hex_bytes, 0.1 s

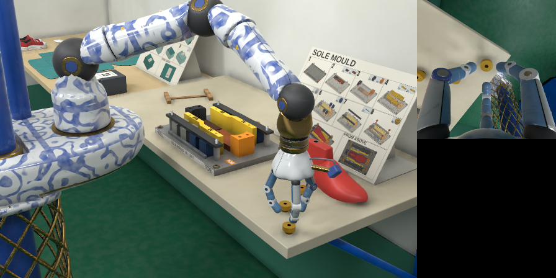R 172 608 1007, 1 100 0, -85 1 -52, 42, tips 0 -29 147, 25 14 147, -25 14 146. Base. Camera 1487, -1 40 92, 100 1 0

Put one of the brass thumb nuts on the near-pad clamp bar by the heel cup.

7F8804870800800800B3F800800800800800800800800800800800800
